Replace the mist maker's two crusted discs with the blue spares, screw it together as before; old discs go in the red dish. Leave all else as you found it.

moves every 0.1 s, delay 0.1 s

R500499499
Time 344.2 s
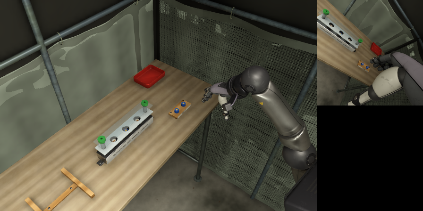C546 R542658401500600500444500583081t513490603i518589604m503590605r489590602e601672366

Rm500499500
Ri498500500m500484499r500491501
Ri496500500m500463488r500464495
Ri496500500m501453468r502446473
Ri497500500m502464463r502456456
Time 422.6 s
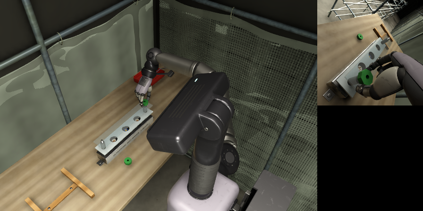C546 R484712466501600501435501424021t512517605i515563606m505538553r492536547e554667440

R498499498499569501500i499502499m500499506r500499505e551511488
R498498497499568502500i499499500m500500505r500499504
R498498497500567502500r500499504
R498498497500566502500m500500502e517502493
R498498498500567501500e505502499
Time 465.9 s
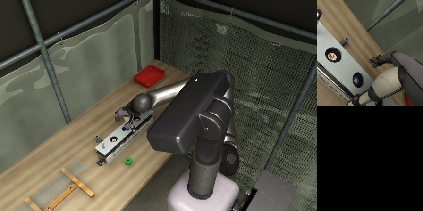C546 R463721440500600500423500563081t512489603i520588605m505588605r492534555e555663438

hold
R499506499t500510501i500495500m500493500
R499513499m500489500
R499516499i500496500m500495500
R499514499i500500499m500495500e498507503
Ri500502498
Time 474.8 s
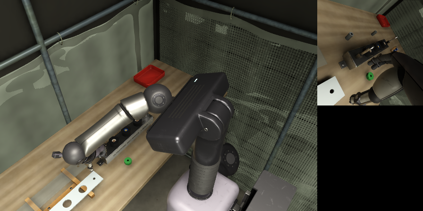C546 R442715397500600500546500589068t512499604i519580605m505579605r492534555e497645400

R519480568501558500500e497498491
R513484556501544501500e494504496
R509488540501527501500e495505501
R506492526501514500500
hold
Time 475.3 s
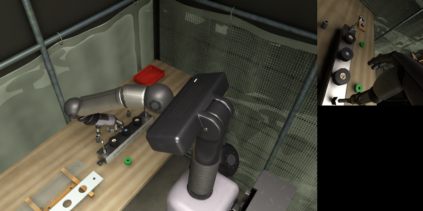C546 R450708423500600500595500532068t512499604i519580605m505579605r492534555e498643397

R502498505
hold
R500499500500500500500
hold
hold
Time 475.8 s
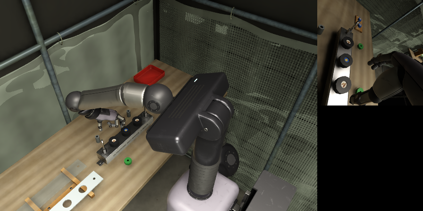C546 R451707426500600500596500527068t512499604i519580605m505579605r492534555e497644398

hold
Rm500499500
R501500499t501498500i499503500m499488498
Rt500494500i496506500m499468485
Rt500492499i494508499m500462469
Rt500493498i495506498m501473464
Rt500496499m501487475
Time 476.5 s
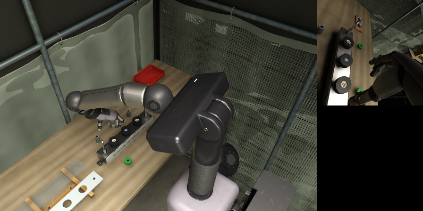C546 R451707427500600500596500527062t512494604i516586605m504549591r492534555e497644398

hold
Rt500499500m500498494
hold
hold
R500504499e500504500
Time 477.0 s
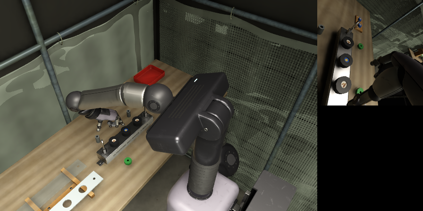C546 R451707427500600500596500527059t512490603i513586605m505536564r492534555e497644398

R500512499e500512500
R500522499e500520500
R500529499e499526500
R500530499e499527500
R500528499e500526500
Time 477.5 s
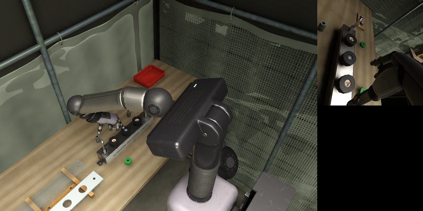C546 R451713427500600500596500527059t512490603i513586605m505536563r492534555e497649398

R501524499e501525500
R501518499e502524499
hold
hold
hold
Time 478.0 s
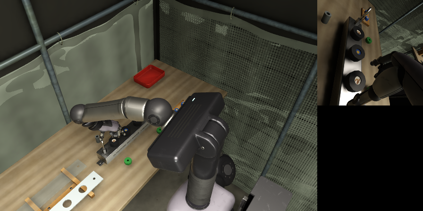C546 R451723426500600500596500527059t512490603i513586605m505536563r492534555e497659398

hold
R500509499t500502501i499497501
R500517500t500510501i499489500
R500521500t500511501i499489500
R500518500t500511500i500491499
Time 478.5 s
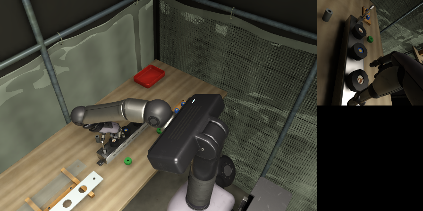C546 R451726427500600500596500527051t512494604i512578606m505536563r492534555e497660398

R501511499t500507500i500498500
R501505499500500501500t500504499
Rt500506501i501489500m500500499r500500499
Rt500501500i500498500r499500500
R500499499t501507500i501494500r500500499
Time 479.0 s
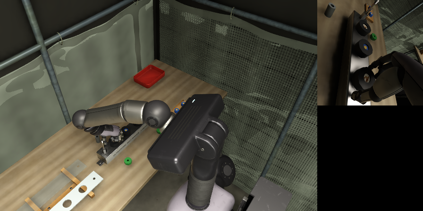C546 R451730427500600500596500527034t513506605i513568606m505536562r492534555e496662399

Rt500500499i500505500r500500501
R500499499500499500500t500503499i500490499
R500499499500498500500t500509500i500488500
R500499499500496500500t500512500
R500499499500494500500t500511500i500501500
R499500499500489500500t500506499i501490498r500500499
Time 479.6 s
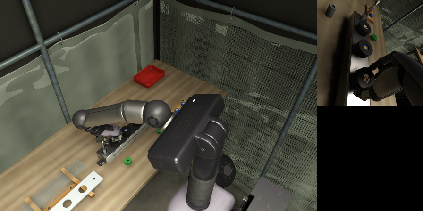C546 R452730427500600500596500529026t513512605i512564606m505536562r492534556e496661399

R500500499500483500500t501518496i503476493m500500498r500500498
R501499499500476500500t501529491i505464487m500500497r500500497e509489497
R500499499500470500500t502532489i506464485
R500499499500463500500t502533489i505464485m500500497r500500498
R500499499500456500500r500500498e522479498
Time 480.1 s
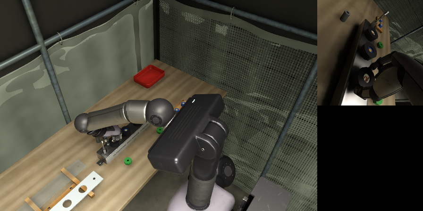C546 R452730427500600500585500552024t513514605i513563606m505536559r492534553e499658397

R500499499501449500500m500500497r500500498
R500499499501442500500r500500498e535476505
R500499499500437500500
R500499499500434500500t504534489m500500498r500500498
R500499498500433500500e548487524
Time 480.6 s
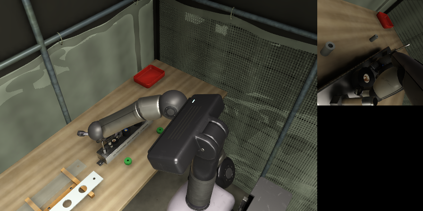C546 R451730427500600500529500596024t512513605i514562606m505536556r492534550e511649398

R500499498500433500500
R500499498500433500500t504534489m500501498r500501498
R500499498500433500500e551513546
R501499498500434500500
R501499498500437501500e546539559
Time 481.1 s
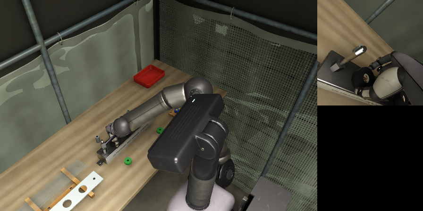C546 R451730427501600500439500579024t512514605i514562606m505537553r492535548e530646410

R501499498500440501500t505534489m500501500r500501499
R501499498500442501500
R501499499500443500500
R502499499500442500500
R502499500499440500500
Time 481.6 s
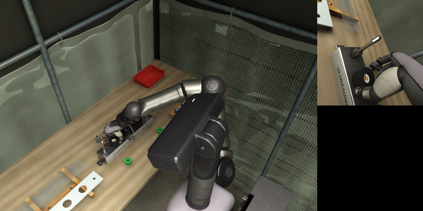C546 R451730427500600501400500504024t512514604i514562606m505538553r492536547e546665431

R502499500499437500500e481547521
R502499499498434500500
R502499499498432500500
R502499499498432499500
R502499499499432499500
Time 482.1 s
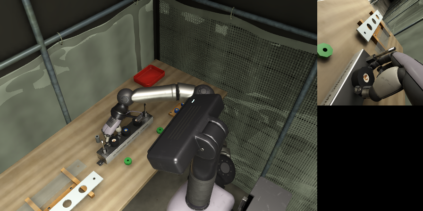C546 R451730427500600502434501425024t514514605i514563606m505538553r492536547e538682440

R502499500499432499500
R502499500499432499500
R501499500499433499500e443511477
R501499500499447498500
R501499500499468498500t505533489i504465486
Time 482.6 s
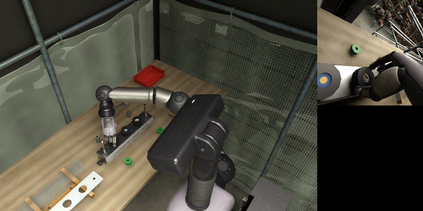C546 R451730426498600501523501403024t514514605i514563606m505538553r492536547e515686434

hold
hold
hold
hold
R500499499500500500500
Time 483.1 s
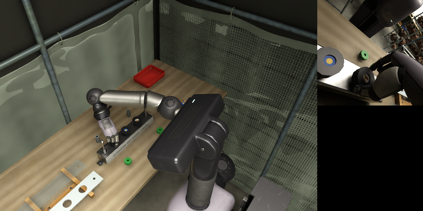C546 R451730426499600500550500413024t516514605i512563605m505538553r492536547e509688431

Rt501533489
hold
hold
R500499499500500500500
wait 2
Rt499533489
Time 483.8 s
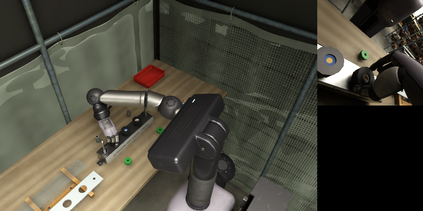C546 R451730426498600500550501414024t516514605i512562605m505538553r492536547e509687431

Rt499529491i505470489
R500499500500502499500t499513498i502487498
R501499501500505498500t501500500i498500500
R502499501500522498500t505498500i493502499
R501499500500542498500t504497500i497502500
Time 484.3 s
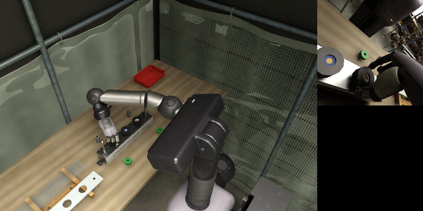C546 R451730426499600500547501412026t513513605i514565606m505538553r492536547e509687431

R501499499500559499500t502496500i498502500
R501499499499567500500t499492500i499508500m500499503r500499503
R501499499499570500500t498494500i500508499m500498506r500498505e562494519
R500499498499571501500t497497500i500505499m500498506r500498506
R500499498499571501500i501500500m500500506r500499505
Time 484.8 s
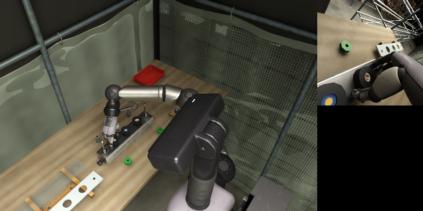C546 R452730427501600501466502406037t515506605i512573605m505536557r492534550e527685438

R500498498499571501500t498501500r500500504
R499498497499568502500
R499498497499565502500i500499500m500500501
R499498497499562502500m500500501r500500501
R499498497499560502500e498441463
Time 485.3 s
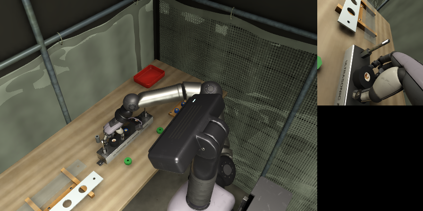C546 R452730427501600501403501475036t513506605i513572606m505537562r492534555e545675437

R500498498499558501500
R500499499499559501500
R500499501500561501500e464449441
R500498501500564501500
R499498501501567501500
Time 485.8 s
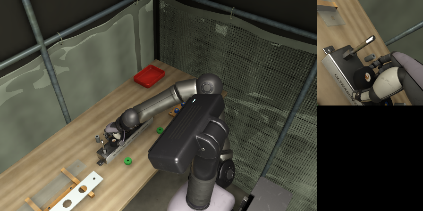C546 R452730426501600500417501555036t513506605i513572605m505537562r492534556e539651419

R499498500501570501500e449486451
R499499499501571501500
R499500498501571501500
R500500498501570501500e450514475
R500500497500554500500
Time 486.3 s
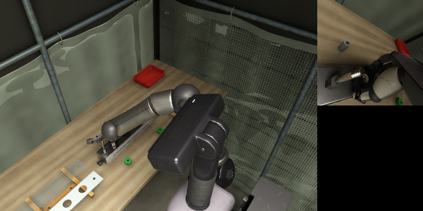C546 R452729427500600500501500600036t513506605i513572605m505537562r492534556e518645399

R500500497500532500500
hold
R501499499500504500500
hold
hold
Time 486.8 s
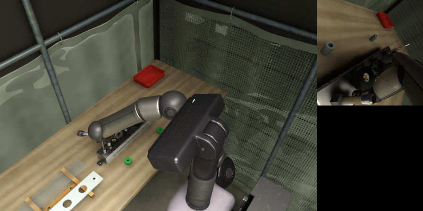C546 R452729426500600500538500592036t513506605i513572605m505537562r492534556e509649396

R500500500500499500500t500505500i500495500
R500500500500494500500t500511500i500489500
R500499500500476500500t500511500i500489500
R500499500500455500500t500510500i500488500e531487511
R500498500500439500500t500502499i501496499
R501499499500432500500t500510498i502489498m500500498r500500498e550491529
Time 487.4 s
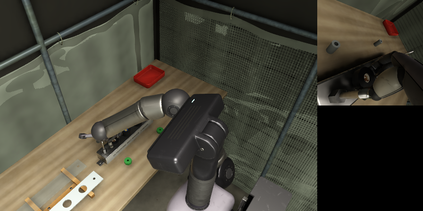C546 R451730427500600500517500599026t513513605i512565606m505537562r492534556e513647397

R501499498500430500500t500519496i503482495m500500497
R501499498500430500500t500521496i502482496r500500497e553509547
R501499498500432501500t500522495i502479495m500500497
R500499498500435501500r500500498e549536561
R500499499500438501500m500500497r500500498
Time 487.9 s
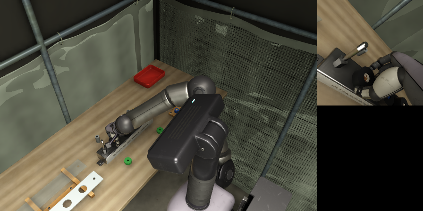C546 R451730427501600499428501570024t514514604i512564605m505537559r492534553e533647412

R500499499500441501500t499519496r500500498
R500499500500442501500
R501499500500441501500i504477494m500500498r500500498
R501499500500439501500
R501499500500435501500
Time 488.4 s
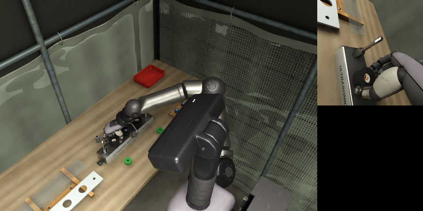C546 R451730426501600500400501492024t513514604i512564605m505537556r492534550e546668434

R501499500500432501500i503478494m500500498r500501498
R501499500500429501500e457528506
R500499499500428501500
R500499499500428501500
R500499499500428500500m500501499r500501499
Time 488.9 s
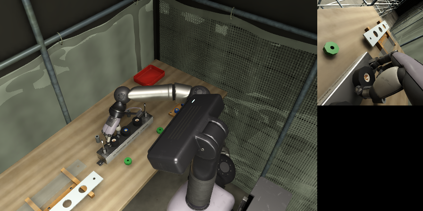C546 R451730427500600500448501415023t513515604i513565606m505537553r492535548e534683439

R500499499500428500500
R500499499500431500500e443508475
R500498499500449499500
R501498499500471499500
hold
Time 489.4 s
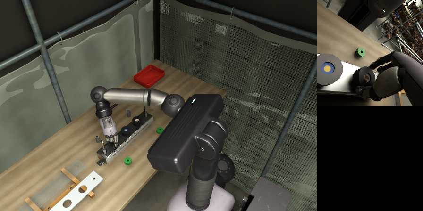C546 R451729427499600500540500408024t512515604i513564606m505538552r492536547e511687432

hold
Rt503519495r500501500
hold
Rt502511498i501487498
R500499499500502500500t500501500i500499500r500499500
R500499499500512500500t499499500i500501500
